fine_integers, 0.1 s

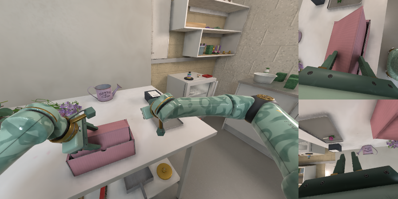R 578 -228 1072, 83 -11 -55, 4 99 -13, 20. L 539 24 1036, 42 -44 -79, -89 0 -46, 65. Base. Head -24 27. Camera 166 -38 1360, 81 -37 -45, -41 -91 0
57777,-22786,107154,-245,21600,-1627,2048,53868,2443,103551,-19731,22027,-10010,6497,0,0,0,-4266,4673

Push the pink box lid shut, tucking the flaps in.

61311,-28039,105708,-3172,21282,-3522,2448,53429,2438,103175,-21837,23068,-8123,9170,1,19,-1,-4262,4676
